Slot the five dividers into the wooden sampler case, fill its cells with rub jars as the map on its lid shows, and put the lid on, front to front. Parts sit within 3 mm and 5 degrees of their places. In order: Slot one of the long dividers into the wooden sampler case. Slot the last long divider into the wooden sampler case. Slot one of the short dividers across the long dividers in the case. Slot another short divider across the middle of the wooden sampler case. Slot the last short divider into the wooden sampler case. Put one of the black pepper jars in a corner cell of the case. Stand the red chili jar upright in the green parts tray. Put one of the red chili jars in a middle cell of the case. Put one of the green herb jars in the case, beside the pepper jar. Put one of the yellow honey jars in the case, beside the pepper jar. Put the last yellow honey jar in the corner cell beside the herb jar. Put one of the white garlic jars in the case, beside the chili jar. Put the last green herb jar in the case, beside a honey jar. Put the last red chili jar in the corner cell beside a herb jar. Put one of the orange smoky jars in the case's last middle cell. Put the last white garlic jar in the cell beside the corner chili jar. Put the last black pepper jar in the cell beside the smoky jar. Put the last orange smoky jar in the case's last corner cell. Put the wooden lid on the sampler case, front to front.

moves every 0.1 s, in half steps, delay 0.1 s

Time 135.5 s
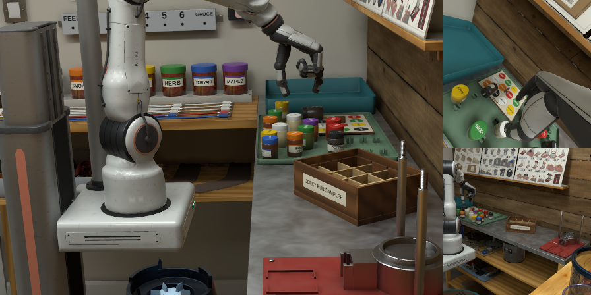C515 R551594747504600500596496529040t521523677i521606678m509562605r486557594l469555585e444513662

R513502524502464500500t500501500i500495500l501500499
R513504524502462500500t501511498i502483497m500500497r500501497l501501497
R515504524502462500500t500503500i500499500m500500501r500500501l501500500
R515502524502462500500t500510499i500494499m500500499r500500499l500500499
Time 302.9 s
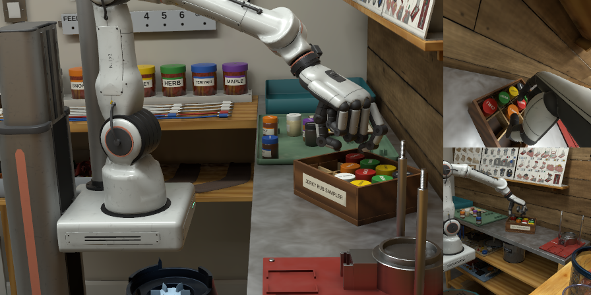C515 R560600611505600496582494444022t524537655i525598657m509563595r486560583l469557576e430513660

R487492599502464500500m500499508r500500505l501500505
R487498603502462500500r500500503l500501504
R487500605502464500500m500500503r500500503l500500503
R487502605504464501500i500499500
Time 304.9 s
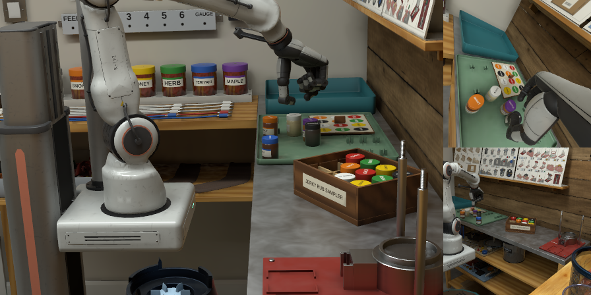C515 R546599723505600502573495568021t524537655i524597657m509562605r486557594l470556585e431513654

R490508579504472501500
R493516558506480501500
R495526536506488501500
R498530514504494501500
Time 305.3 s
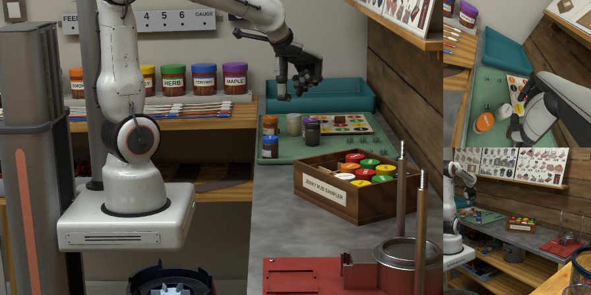C515 R544601738504600503560495580021t524537655i524597657m509562605r486557594l470556585e439512657

R499524504
R498512498
hold
hold
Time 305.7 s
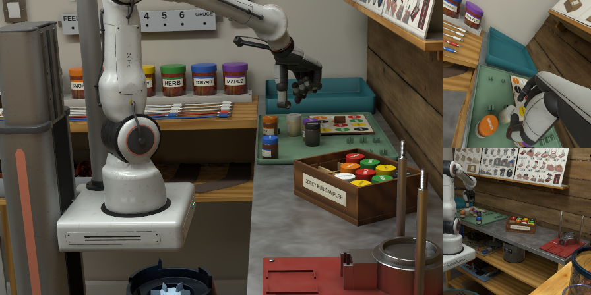C515 R544606740504600504558494581021t524537655i524597657m509562605r486557594l470556585e440512658

hold
R500500498
hold
hold
hold
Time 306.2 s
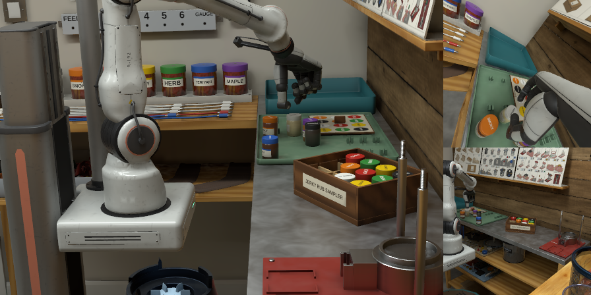C515 R544606740504600505558494581021t524537655i524597657m509562605r486557594l470556585e440512658

R500506498t500498500i500502500
R500516498
R500526498
R498528498
R498524498
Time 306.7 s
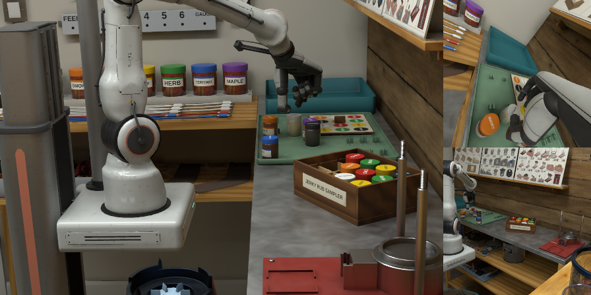C515 R544610740504600505558494581024t524535655i524599657m509562605r486557594l470556585e442512659

R498514498
hold
hold
hold
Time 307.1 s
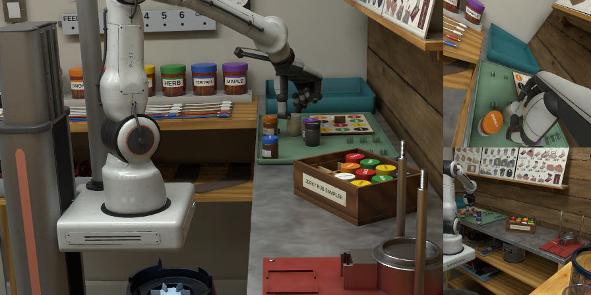C515 R544613739504600505558494581024t524535655i524599657m509562605r486557594l470556585e443512659

hold
R500500500t500505500i500497500
Rt500507500i500495500
R498500498
Rt500498500i501495500
Rt501504497i501494497m500500498r500500498l500500499
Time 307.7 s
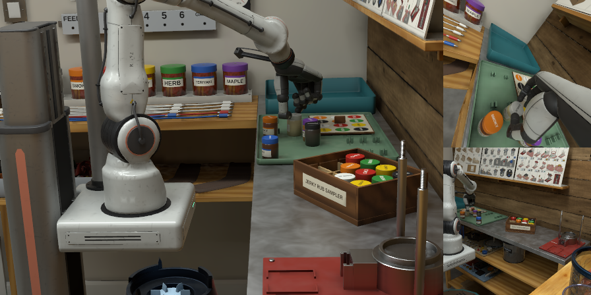C515 R544613739504600505558494581019t524539655i524596657m509562605r486557594l470556585e443512659

Rt501502498i501496498m500500497r500501497l500500497
Rt500505499i500497499m500500496r500501497
Rt500505499r500501497l500500497
Rt500506498i500496499m500500497
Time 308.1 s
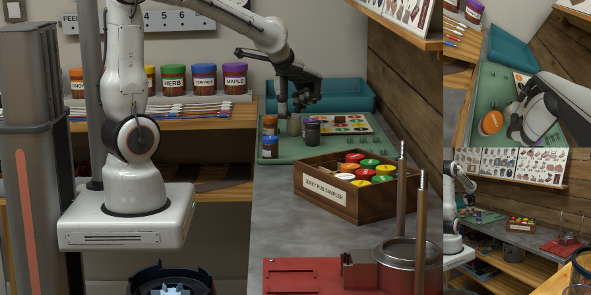C515 R544613739504600505558494581019t524538655i524594656m509562602r486558591l470556582e443512659

R500498498t501506498i501495498r500500498l500501498
R500496498t501507498i501494498m500500498r500500498
R500494498i501493498
R498486498t500508497m500500499l501500499
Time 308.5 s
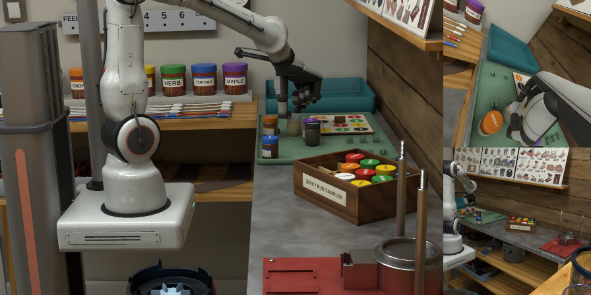C515 R544613739504600505558494581019t524538655i524594656m509562599r486558588l469557580e443512659

R498482498t500509497i501492497m500500499r499501499l501500499
R500486498
Rt501510497i502490496m500500498r500501498l500500499
hold
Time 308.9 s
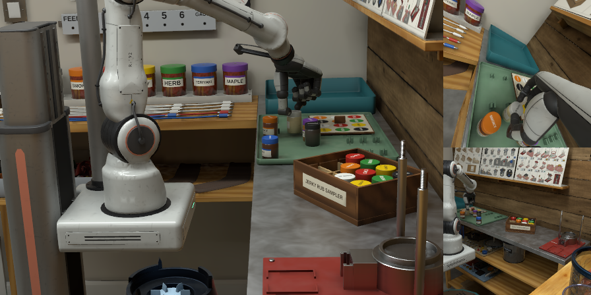C515 R544610739504600505558494581019t524538655i524594657m509562597r486559586l469557579e442512659

Rt501511496i502489496l500500499
hold
Rt501513495i502488495m500501499r499500499l501501499
hold
Rt501514495i502487494m500501498r500500498l501501498
hold
Rt501515495i502486494m500500498r500501498
R498496498
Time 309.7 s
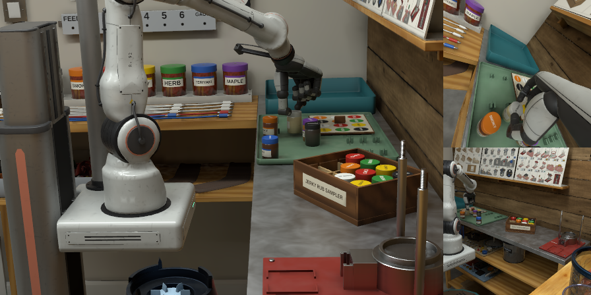C515 R544610739504600505558494581019t524538655i524594657m509563595r486559584l470558576e442512659

R498486498t502516494i503484493l500500499
R498472498
R500452498t501517493i503483492m500500499r500501499
R499434496
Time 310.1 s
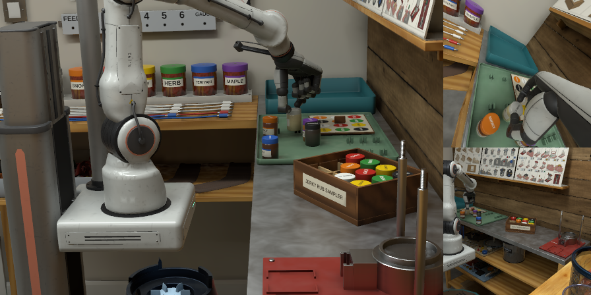C515 R544608739504600505558494581019t525538655i524594657m509563594r486560583l469558575e441512658

R501424480500502502500t501519493i503482492m500500498r500501498l501501499
R501430458500506502500
R505454428502508502500t501520492i503481491
R508478406502510500500
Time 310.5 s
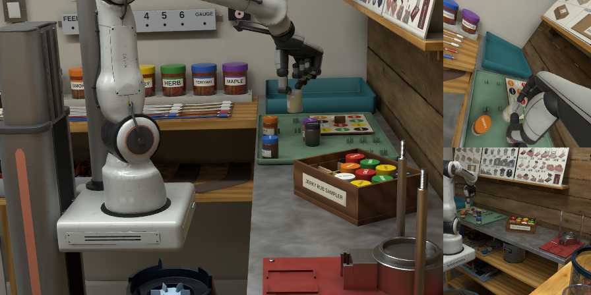C515 R545593735504600505560494580019t525539656i524594657m509563592r486561582l469559574e436512656

R507494394500512502500t502521491i504480490m500501499r499500499l500500499
R508498392500512502500
R508500390500512502500t502522490i504479490m500501498r500501498
R508500390498512502500
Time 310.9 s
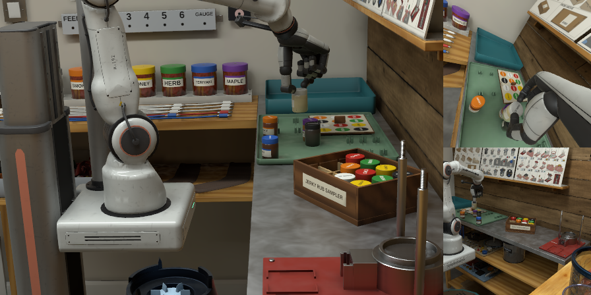C515 R547590711504600507567492573019t525539655i525594657m509564591r485560581l469559573e425513655

R508502390498512502500
R508502392498512502500
R508500392498510502500
R508500392498512502500
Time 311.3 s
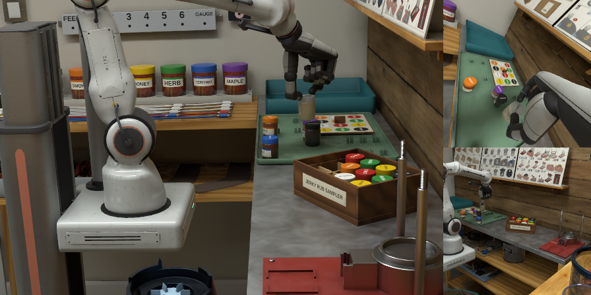C515 R549590688504600507574492567019t525539655i524594657m509564589r486561580l469559573e423514658

R510502392498512504500
R508502392498512504500
R508502392498512502500
R508500390500512502500
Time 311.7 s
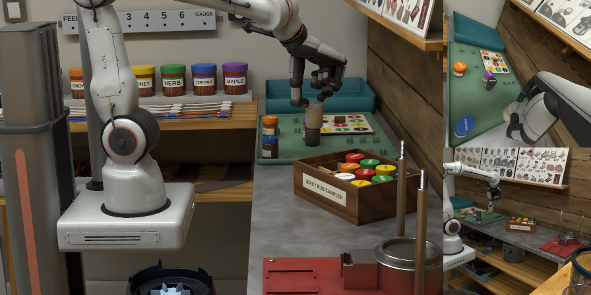C515 R551590665504600508579492560019t525539655i524594657m509564589r486561580l469559573e426513661

R508502392500512502500
R510502392498512502500
R509500394498512502500
R509500398498510502500
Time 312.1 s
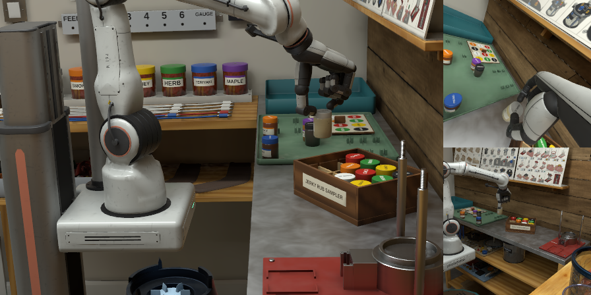C515 R553590641504600509585492553019t525539655i524594657m509564589r486561580l469559573e435512660

R506502408498510502500
R504502420498510502500
R504502436498508502500
R504504452
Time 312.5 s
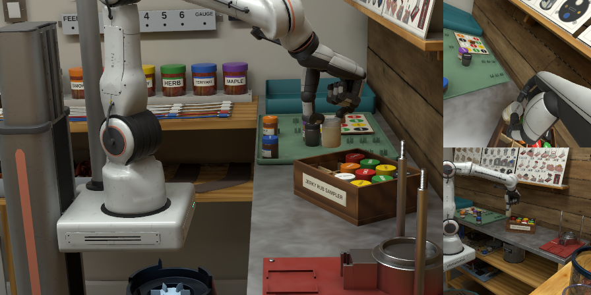C515 R554590623504600508588493547019t525539655i524594657m509564589r486561580l469559573e442512655

R502506470500502502500
R500506486
R501504496498502500500
hold
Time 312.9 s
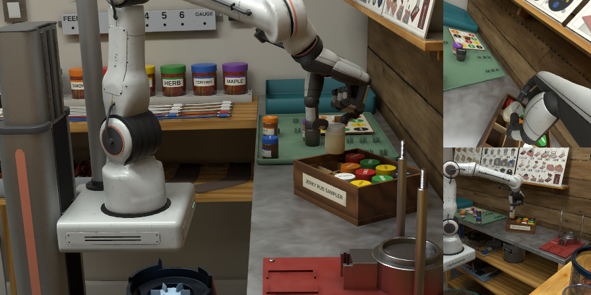C515 R555592617503600509589493545019t525539655i524594657m509564589r486561580l469559573e444513653

R498498500
hold
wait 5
R500498502
hold
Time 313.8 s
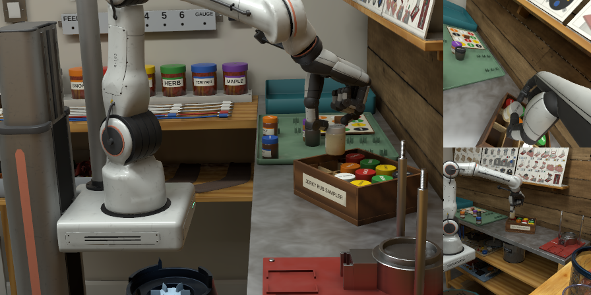C515 R555592617503600508589493545019t525539655i524594657m509564589r486561580l469559573e444513654

hold
R498498500
hold
R498500500
R498508500500500498500
R496520499501500496500
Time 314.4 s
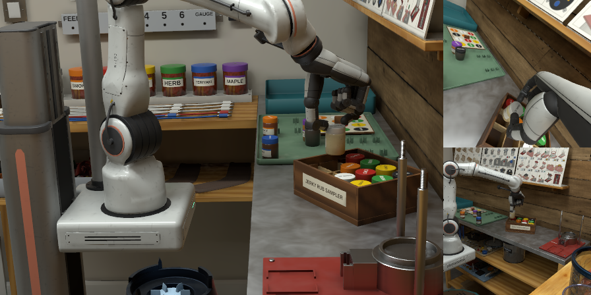C515 R555592617504600508589493545019t525539655i524594657m509564589r486561580l469559573e444512654

R496534499499500496500
R496544499499500496500
R498550500
R498550500
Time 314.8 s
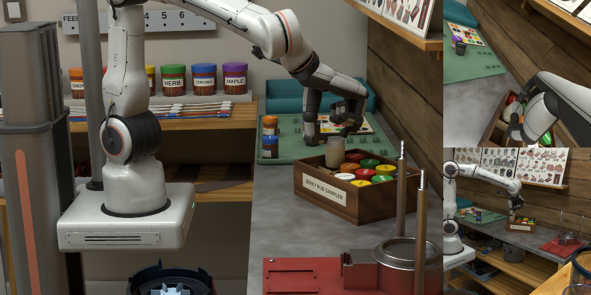C515 R554602617506600508589491545019t525539655i524594657m509564589r486561580l469559573e444513653

R500544500
R498536500
R498524500
R498514500
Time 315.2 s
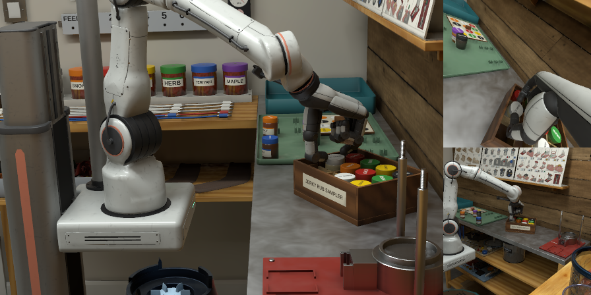C515 R554610617506600508589491545019t525539655i524594657m509564589r486561580l469559573e447513651

Rt501522491l500501499
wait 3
R500502500
hold
hold
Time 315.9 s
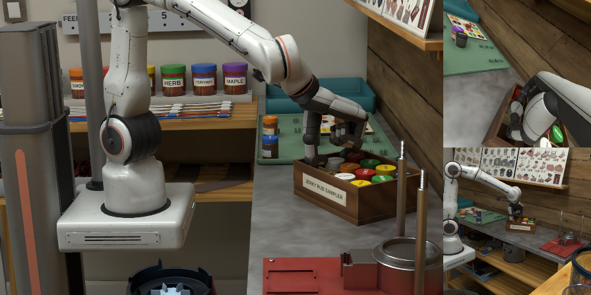C515 R554611617506600507589491545019t525539655i524594657m509564589r486561579l468560572e447513651

Rt500517494i503484493
Rt500506498i501494498
R498500500t500499500i500501500
Rt500498500
Ri500502500
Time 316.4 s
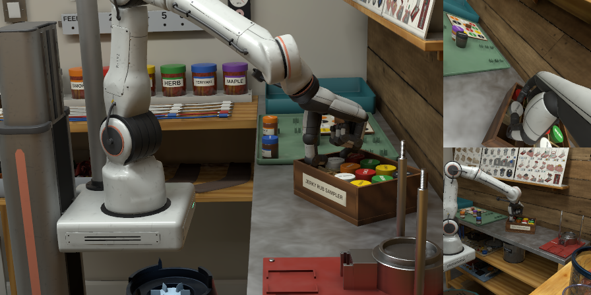C515 R554611617506600507589491545020t524538655i524595657m509564589r486561579l468560572e446513651

R500500500t500498500
R500498500
R500488500i499501500
R498474502
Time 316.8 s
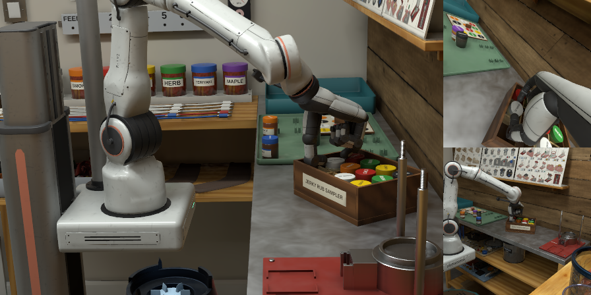C515 R554610617506600508589491545023t524537655i524596657m509564589r486561579l468560572e446513651

R498454512500502500500m500498506r500500504l500499502
R498442528500508500500t500501500m500497510r500496508l501496505
R499454558498518502500m500497511r500498506l501497508
R499474589498526502500i500499499m500500509r500497508l501499504
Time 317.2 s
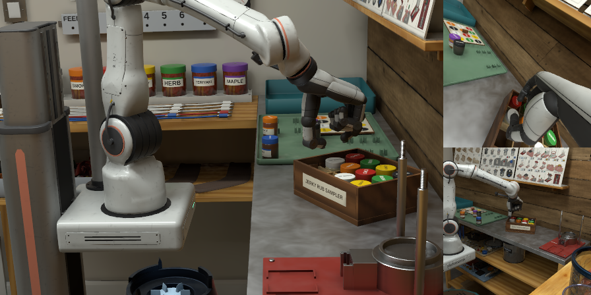C515 R554601621507600507591491541021t524537655i524597657m509561597r486559585l469557576e442512655

R499488601498528500500m500501506r500499507l501500502
R499496601500528500500l501500502
R499500591500526500500m500500502l500500502
R498500578498524500500r500500502l500500502
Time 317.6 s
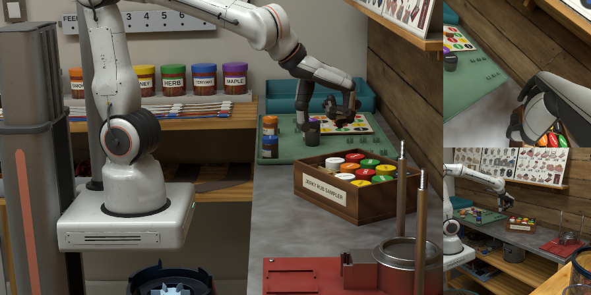C515 R554599644506600504598493518021t524537655i524596656m509562605r486557593l470557580e423514663

R499498572498522500500l500500502
R499500570500520500500l500500502
R500500566500520498500l500500502
R500500564500520498500
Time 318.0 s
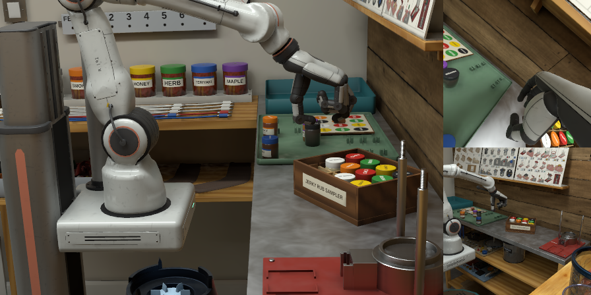C515 R554599658506600502600494504020t524537655i524596656m509561605r486557594l469557582e417515660

R499498568502520500500l501499501
R501498569502520500500l501499501
R501498569500520500500l501499501
R501500575500522502500
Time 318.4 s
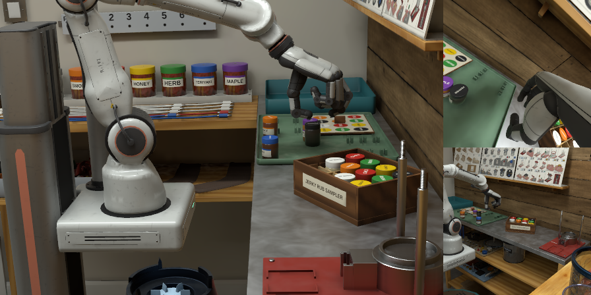C515 R554599673507600501599493489020t524537655i524596656m509561605r486557594l470556584e416515654

R503500589500526502500
R504500599498530500500
R503498603498532500500
R502502599500530502500
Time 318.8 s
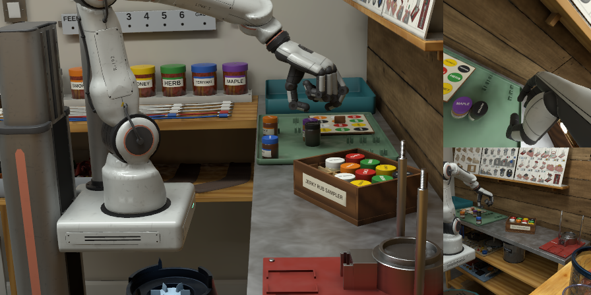C515 R554598695507600498594493465020t524537655i524596656m509561605r486557594l470555584e430513652

R501508589502526502500
R501514571502520502500
R501524542500512502500
R499530522502506502500
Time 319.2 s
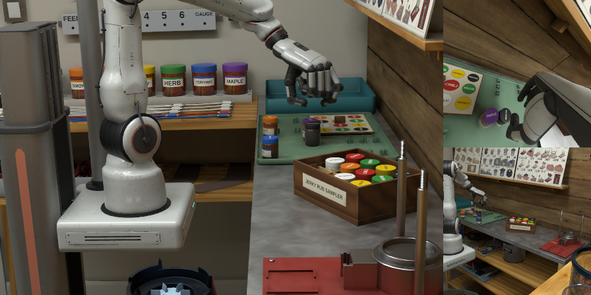C515 R555602711506600496587493451020t524537655i524596656m509561605r486557594l470555584e443512661

R499524506
R498514498
hold
R500500498500500500500
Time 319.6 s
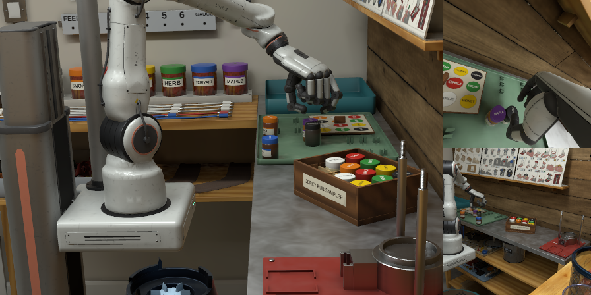C515 R554606712505600497587494450020t524537655i524596656m509561605r486557594l470555584e444513662

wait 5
R498498498
hold
R499498496
hold
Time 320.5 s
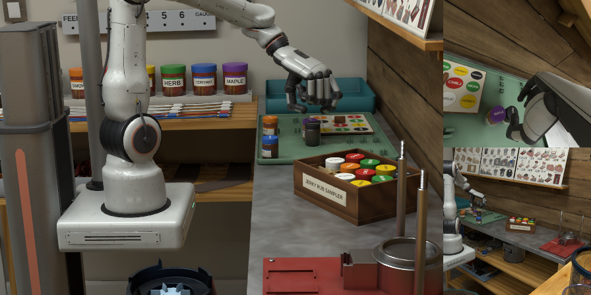C515 R555606712505600497586494450020t524537655i524596656m509561605r486557594l470555584e444513662

hold
R498508498t499498499i500502500
R496516498t499497499i500503500
R497526496t499497500
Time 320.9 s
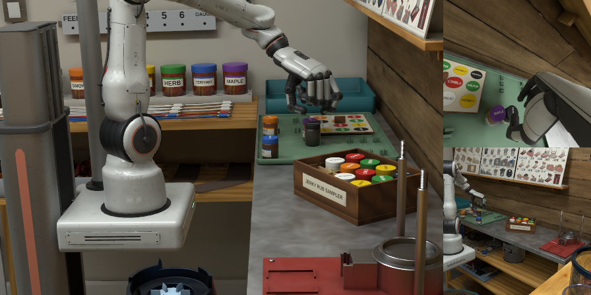C515 R554607712505600497586494450022t524536655i524597656m509561605r486557594l470555584e444513662

R499530496
R499524496
R498514498
hold
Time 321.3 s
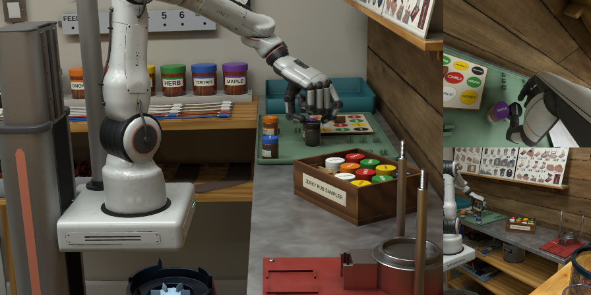C515 R554613711505600497586494450025t523534655i524599656m509561605r486557594l470555584e446513663

hold
hold
R500500498t501508500i500495500
hold
Rt501506500
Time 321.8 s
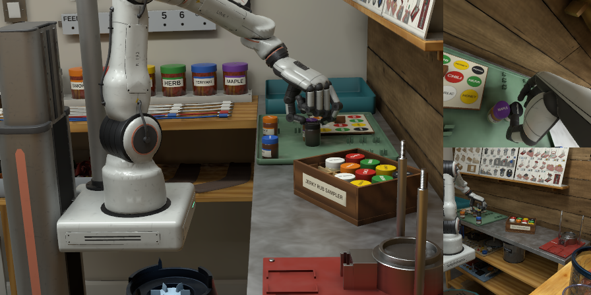C515 R554613712505600497586494450019t524539655i524596656m509561605r486557594l470555584e446513663

Rt500498500i500499500
R498500498t500501498i501496498m500500499r500500498l500500499
Rt500502498m500500497r500500497l500501498
Rr500500496
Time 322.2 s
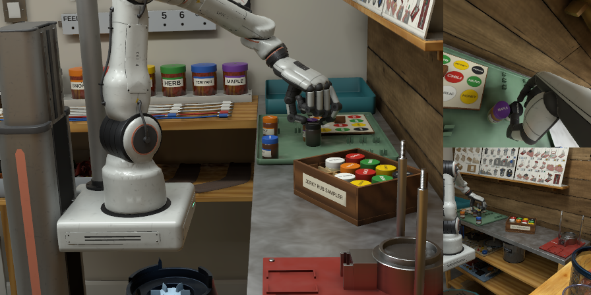C515 R554613711505600497586494450019t524538655i524595656m509561605r486557593l470555584e446513663

Rt500504499i500496499m500500497l500501498
Rm500500497r499501497l500500498
R498496498t500505499i500495499
R498494498t501506498i501494498m500500498r500501498l501500498
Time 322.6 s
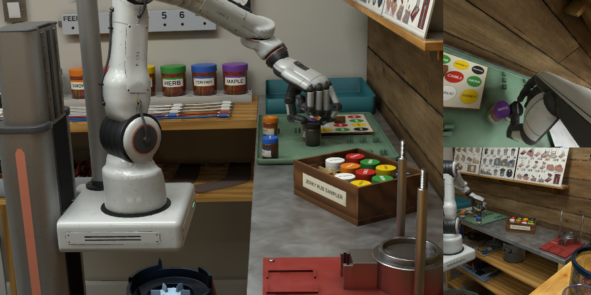C515 R554613711505600497586494450019t524538655i524595656m509562600r486558589l469556581e446513663

R500492498
R500488498t501508498i501493498m500501498r500500498
R498484498i501492497m500501498l500500498
R498488498t500509497m500500496r499501496l500501497
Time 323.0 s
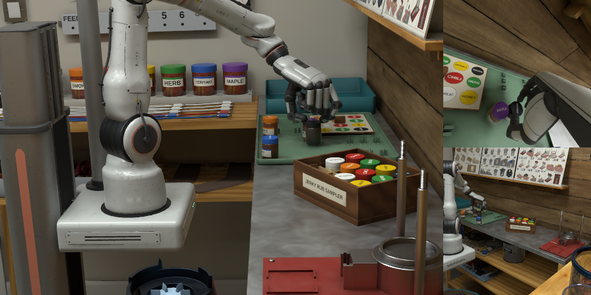C515 R554611711505600497586494450019t524539655i524595657m509562598r486558587l470557579e445513663

Ri502490496m500500496r500501496l500501497
Rt501510496m500500496r500501496l501501497
Rt501511496i502489496m500501497r500501497l500501497
hold
